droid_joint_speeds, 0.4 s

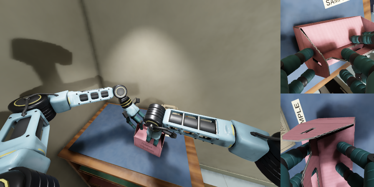R joints 94 0 -95 90 -105 84 95, 445 98 132, 32 1 -95, -95 6 -32, 30, tips 19 -24 131, 19 22 130, -19 21 130, -19 -23 131. L joints 98 67 -99 108 116 -69 116, 453 197 157, 0 -50 -87, -16 -86 49, 40, tips 19 28 131, 19 -28 131, -19 -28 131, -19 28 131. Torso joints 661. Base. Camera 132 40 583, 77 36 -53, 43 -90 0

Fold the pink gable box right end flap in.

[0.00, 0.00, 0.00, 0.00, 0.00, 0.00, 0.00, 0.74, 0.000, 0.000, 0.000, 0.000, 0.000, 0.000, 0.000, 0.000, 0.000, 0.000, 0.000, 0.000, 0.01, -0.08, 0.02, 0.03, -0.02, 0.03, 0.12, 0.64, 0.000, -0.001, -0.003, 0.000, 0.000, 0.000, 0.000, 0.000, 0.000, 0.000, 0.000, 0.000, 0.000, 0.000, 0.000, 0.000]
